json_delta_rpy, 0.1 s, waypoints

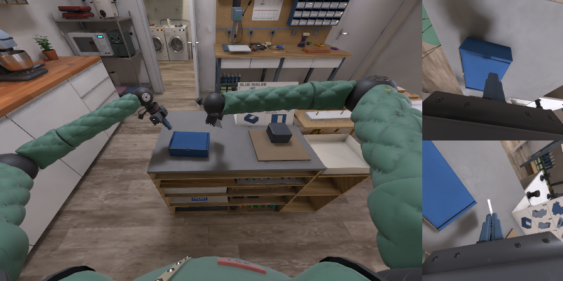R 768 -35 965, 61 -4 -79, 73 -38 57, 0. L 778 220 905, -3 -42 -91, 100 -8 0, 0. Base. Camera 146 0 1428, 70 -2 -71, -3 -100 0

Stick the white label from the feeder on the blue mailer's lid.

{"right": {"position": {"x": -18.7, "y": 98.0, "z": -12.5}, "rotation": {"roll": 0.7, "pitch": -0.1, "yaw": 19.0}}, "left": {"position": {"x": -0.1, "y": -0.8, "z": 0.3}, "rotation": {"roll": 0.5, "pitch": 0.1, "yaw": 0.1}}}
